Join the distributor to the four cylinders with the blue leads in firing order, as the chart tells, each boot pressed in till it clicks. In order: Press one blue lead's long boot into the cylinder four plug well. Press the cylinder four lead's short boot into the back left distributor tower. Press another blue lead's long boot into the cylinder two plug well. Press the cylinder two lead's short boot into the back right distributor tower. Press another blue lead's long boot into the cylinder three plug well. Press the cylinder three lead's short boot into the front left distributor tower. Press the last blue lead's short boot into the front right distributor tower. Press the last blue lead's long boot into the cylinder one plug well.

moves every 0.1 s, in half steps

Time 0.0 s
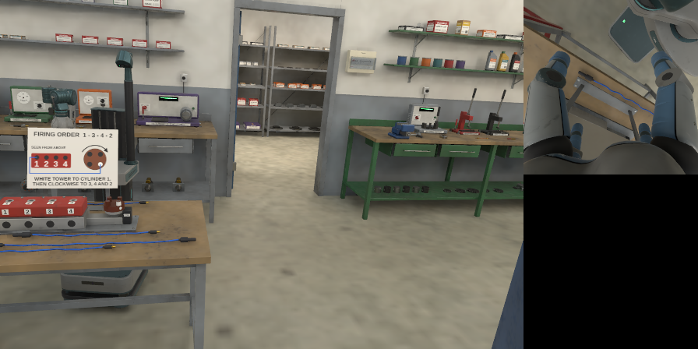C518 R243648772500600500600500498160t500407658i593500658m500593658r407500658e223592833

Rt500501500i499500500m500499500r501500500
R499506496502506496500t500512500i488500500m500488500r512500500
R497516492505514489500
R494526485508524484500t500511499i489500499m500489499r511500499
R493536480512536479500t500511499i490500499m500490499r510500499
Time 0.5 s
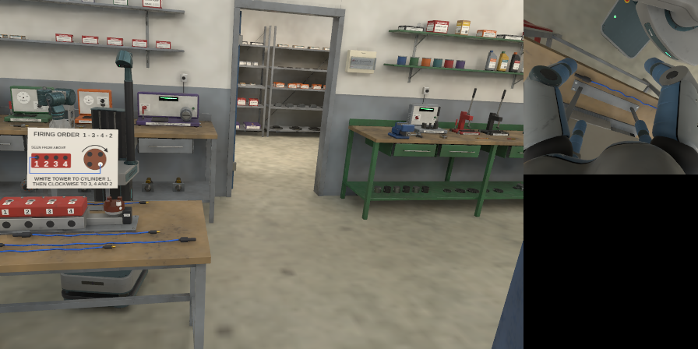C518 R242652770508600504599492485141t500420657i580500658m500580658r420500658e222592830

R494546475516552474500t500512500i489500500m500489500r511500500
R492554471519564472500t500512500i488500500m500488500r512500500
R489556471520572476500t500513500i488500500m500488500r512500500
R491556470521578481500t500512500i488500500m500488500r512500500
R492552471518582484500t500512500i488500500m500488500r512500500e484504494
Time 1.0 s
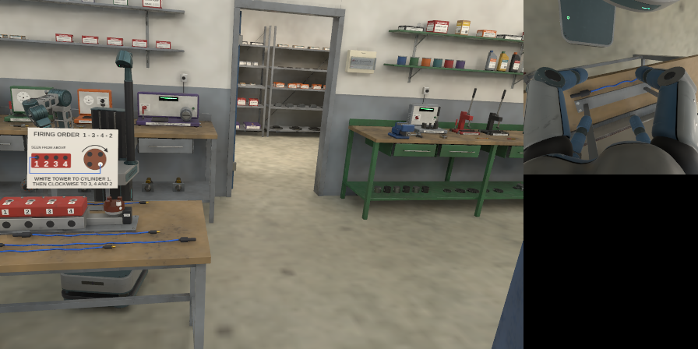C518 R241666763534594508567482428104t500440657i563500658m500563658r437500658e219592822

R493550473516584491500t500512500i488500500m500488500r512500500e489502508
R494548477513584498500t500512500i488500500m500488500r512500500
R497546478510584503500t500511500i488500500m500488500r512500500
R497546478506586508500t500505500i489500500m500489500r511500500
R497544478502586513500t500504500i495500500m500495500r505500500
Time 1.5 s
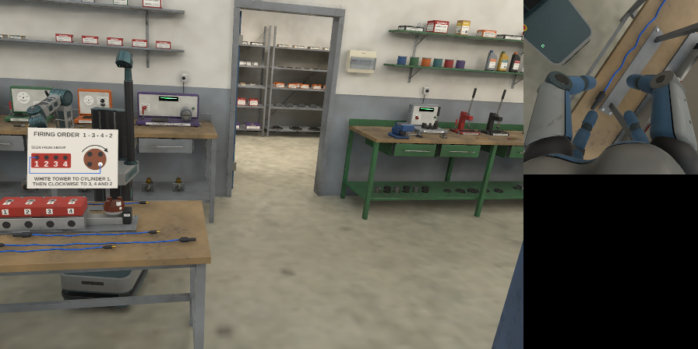C518 R240679756533594490498491400072t500455657i546500658m500546658r454500658e219592826

R499550478497582520500t500501500
R501558477495578523500t500506499i493500498m500493498r507500498
R501566480492564523500t500501500i498500500m500498500r502500500e504500492
R500570483493546517500t500504499i493500499m500493499r507500499e501500467
R499564488494524512500t500498501i501500501m500501501r499500501e504502458
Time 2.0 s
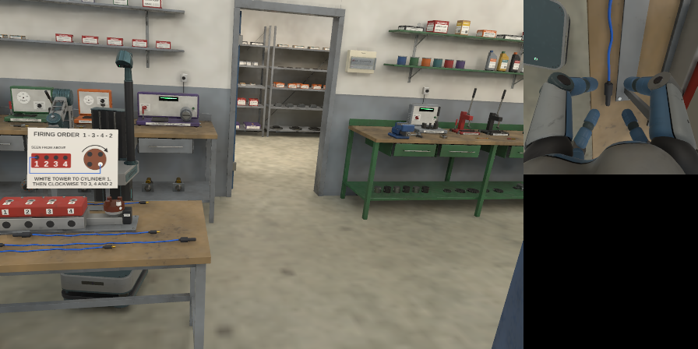C518 R239696750508596475447483417062t500460657i541500657m500541657r459500657e222592826

R501552492496510505500
R502532496
R502512499t500499500
hold
hold
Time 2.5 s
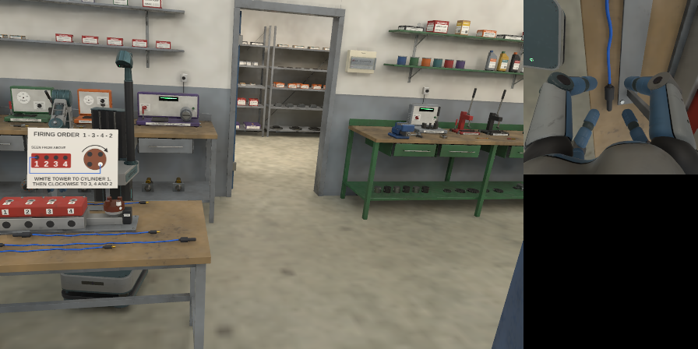C518 R239702749506596473445481419066t500457658i543500658m500543658r457500658e223592820

hold
R502514496t500506500i494500500m500494500r506500500
R503528490
R505540487500502500500t500506500i494500500m500494500r506500500e507512461
R505546487t500503499i495500499m500495499r505500499
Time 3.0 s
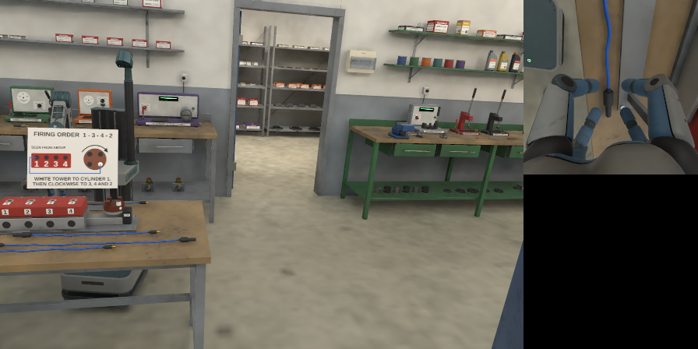C518 R240708747505596474445481419054t500464658i537500658m500537658r463500658e224593815

R503546490t500509497i486500496m500486496r514500496
R504542488t500504499i495500498m500495498r505500498
R503534490t500507498i490500497m500490497r510500497
R501524494t500496502i506500502m500506502r494500502
R500514497
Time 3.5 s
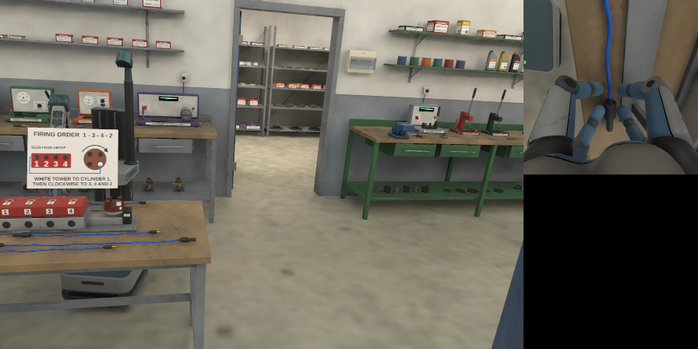C518 R241717745506596473445481419042t500468657i530500656m500530656r471500656e227597805

R502508499r492500503
R500504503504500502500
R500504503510500503500
R499504508517502503500
R496506512520500503500t500497501
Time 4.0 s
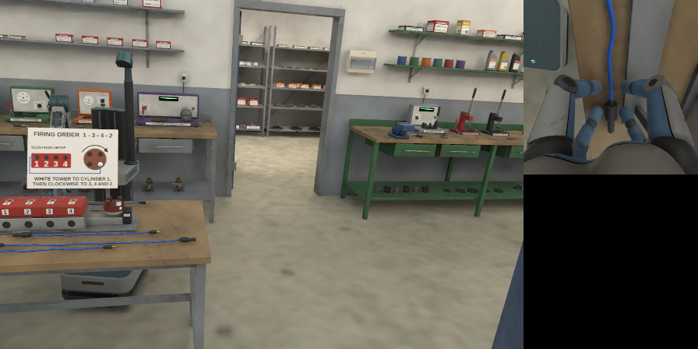C518 R241718746504598481444486418049t500466657i534500657m500534657r467500657e227597802

R496506515521500505500
R497506517521500505500r497500500
R498506514515500504500
R498504511511500502500t500498500
R498504504
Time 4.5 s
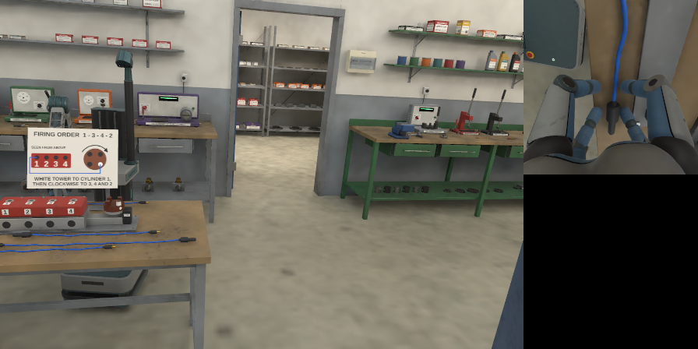C518 R240719750501600495445496417051t500465657i535500657m500535657r464500657e228598798

R500502497r501500500
R501502494
R500502497i499500500m500499500
Rt500504499i494500498m500494498r505500498
Rt500507498i489500497m500489497r510500497
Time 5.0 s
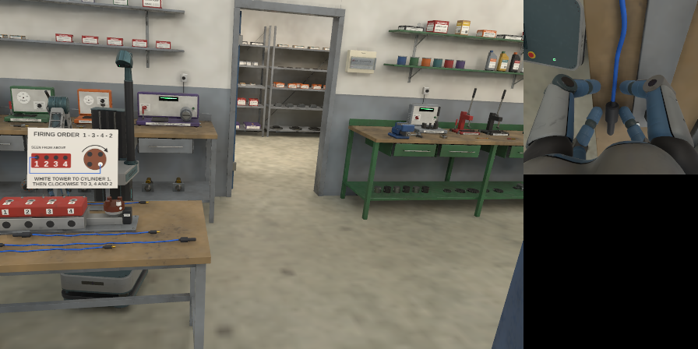C518 R240719749501600495445497417047t500466657i532500656m500532657r467500656e229599797

Rt500507498m500490497
Rt500506501i495500501m500495501r505500501
Rt500508502i493500502m500505502r495500502
Rt500508502i493500503
Rt500506500i497500500m500499500r500500501
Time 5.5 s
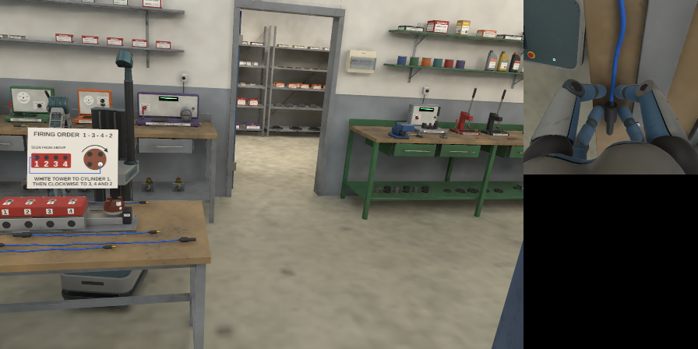C518 R240719749501600495445496417034t500478658i520500658m500531657r468500657e229598797

Rt500507496i489500494m500482494r518500495
Rt500516490i475500484m500466485r534500485
Rt500524485i465500474m500458474r543500474
Rt500520487i470500477
Rt500518489i472500479
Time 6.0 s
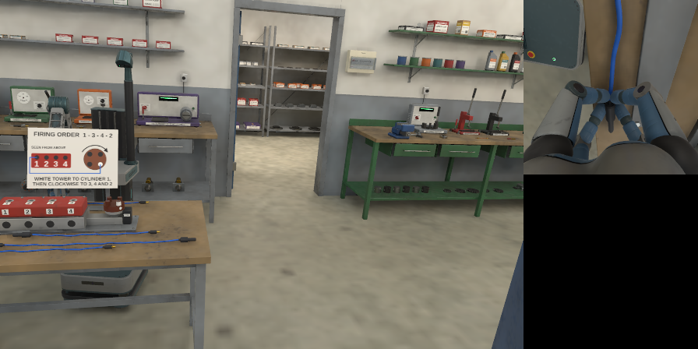C518 R240719749500600495445496417015t500485653i512500652m500519655r478500656e229599797

hold
hold
hold
R501484502494500499500
R503468505488500496500
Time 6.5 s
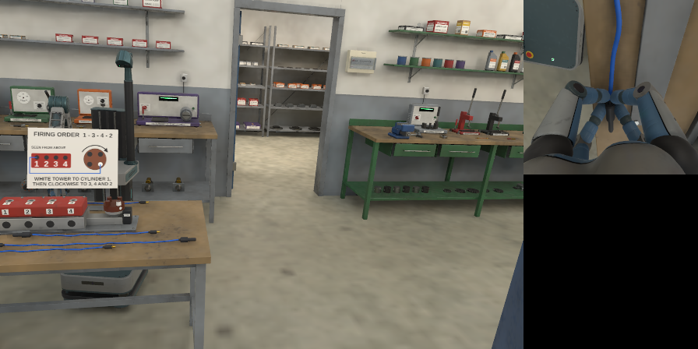C518 R240717749501600492445494417014t500486653i512500652m500519655r478500656e228598799

R505450511482500496500
R506436513480498497500
R509416513478498496500
R512404516475496496500
R513396518475494496500
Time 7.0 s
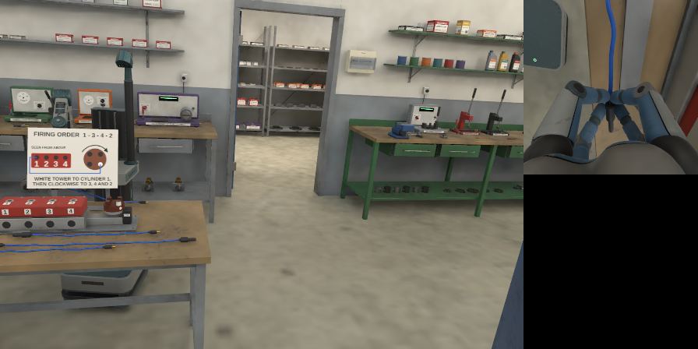C518 R242697752506596472446479418014t500486653i512500652m500519655r478500656e222592822

R514394517475494496500
R518392514477492495500
R519392516481490494500e467506588
R523392515484486494500
R526394516485484493500
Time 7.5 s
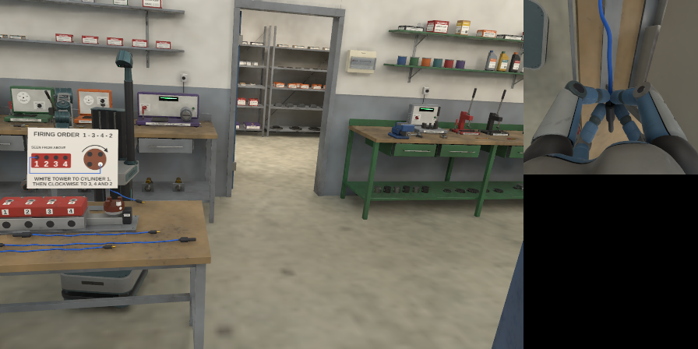C518 R247668756514588455453466419014t500486653i512500652m500519655r479500655e213593848

R528394512486482490500
R526394513486482490500
R526392513484482492500
R528394512485482493500
R533396508486482490500
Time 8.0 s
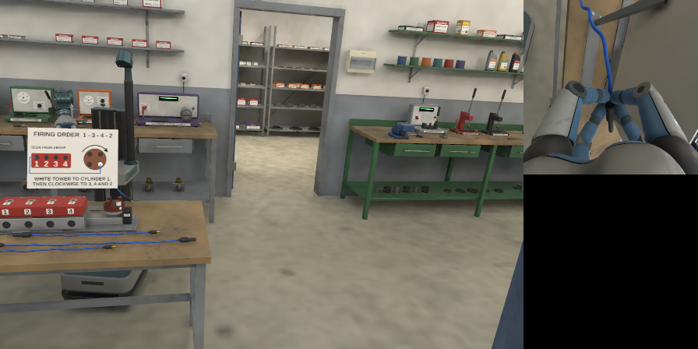C518 R255640759528580447463458417014t500486653i512500652m500519655r479500656e209596859

R535396507486482490500
R538398505485480489500
R544398503486478488500
R543402501486480488500
R542408500486480488500
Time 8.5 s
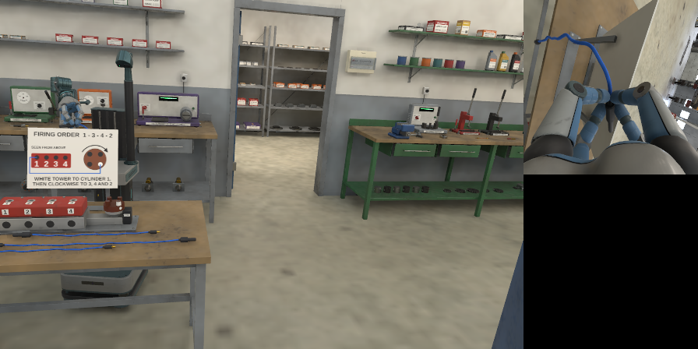C518 R266613760545569443473450418014t500486653i512500652m500519655r479500655e214595858

R537420501487482489500
R530432501490486490500
R523448498491488491500
R516464498494492495500
R509482499
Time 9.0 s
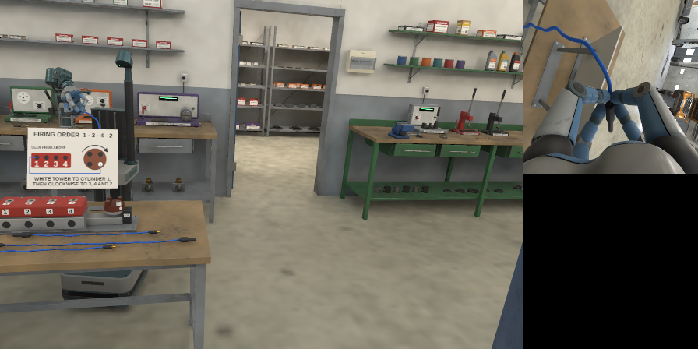C518 R272598761554562443478445419014t500486653i512500652m500519655r479500655e216592850

R504494499500498497500
hold
hold
hold
hold
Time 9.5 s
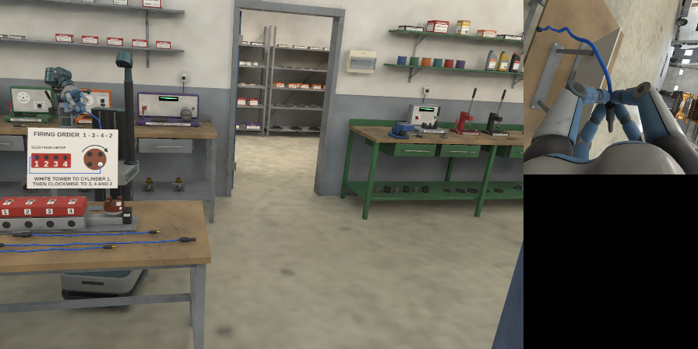C518 R272598761555562444478445419014t500486653i512500652m500519655r479500655e217592849

hold
hold
hold
hold
hold
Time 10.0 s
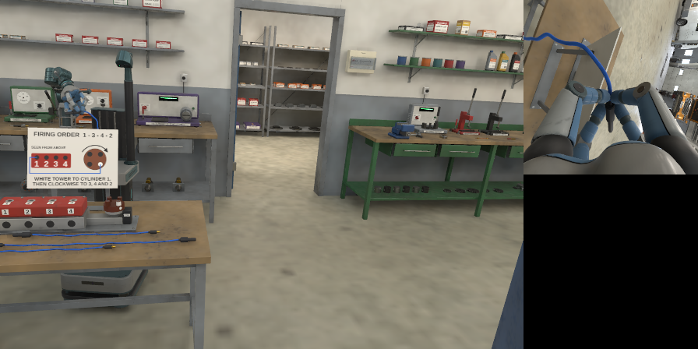C518 R272598761555562444478445419014t500486653i512500652m500519655r479500655e217592849

hold
hold
B500500502
B499500508
B498500515
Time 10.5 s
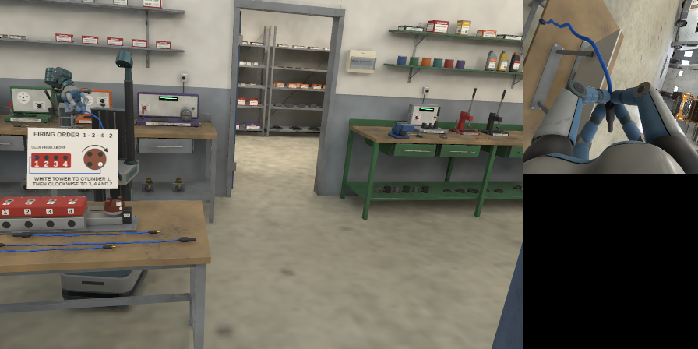C518 R274598761556562444479445419014t500486653i512500652m500519655r479500655e217592849

B498500522
R503500500 B497500528
B497500535
B496500540
B495500545
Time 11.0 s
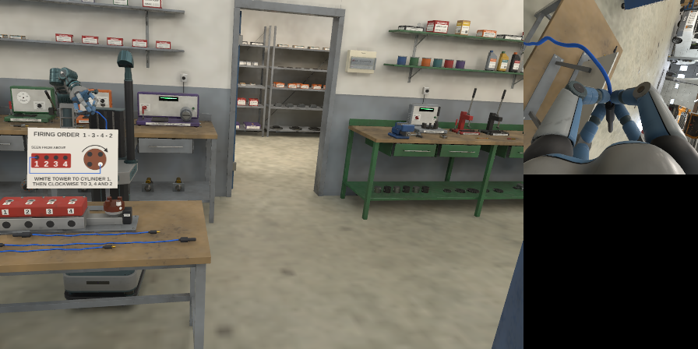C518 R286598765562562452490445417014t500486653i512500652m500519655r479500655e218592846

R501500502500498500500 B494500551
B494500557
B494500561
B494500565
B493499569
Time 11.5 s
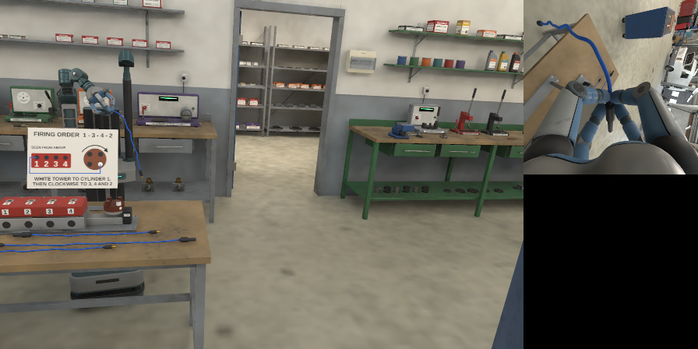C518 R307598777572562468509445417014t500486653i512500652m500519655r479500656e223592840

B492499573
B492499576
B492499579
B491499582
B491499583
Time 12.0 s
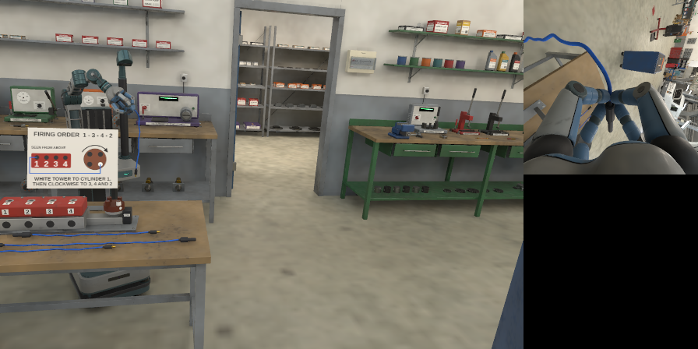C518 R328598800578562490533445423013t500486653i512500652m500519655r479500656e229592835

B491499584
B491499585
B491499586
B491499585
B492499584
